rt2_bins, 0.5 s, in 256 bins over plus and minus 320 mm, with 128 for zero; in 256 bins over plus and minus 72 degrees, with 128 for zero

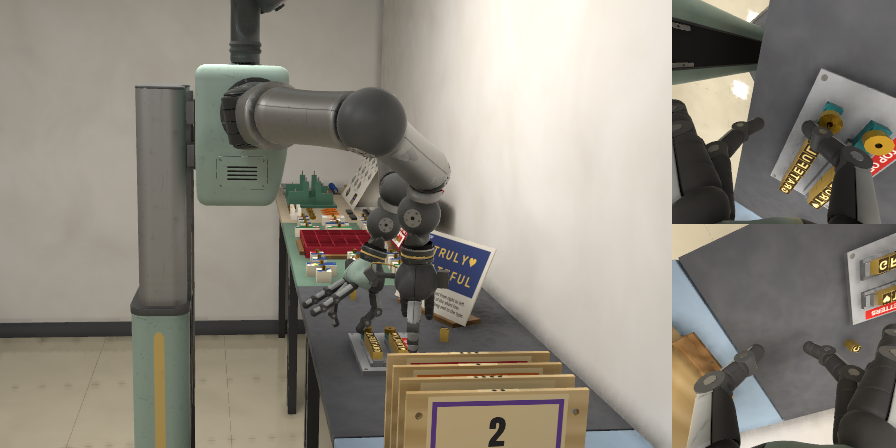R 363 -300 130, 2 5 -100, 26 96 5, 45, tips 0 -32 145, 23 103 129, 0 30 147, -23 101 131. L 284 12 58, -32 -9 -94, 91 24 -33, 43, tips 0 30 144, 23 -103 129, 0 -31 147, -23 -99 133. Base. Camera 52 -1687 611, 11 98 -19, 99 -11 2

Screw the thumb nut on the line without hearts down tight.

0 128 128 128 128 128 128 164 128 128 128 128 128 128 128 128 128 128 128 128 130 140 128 128 128 128 166 128 129 128 128 128 128 128 128 128 128 128 128 128 128 128
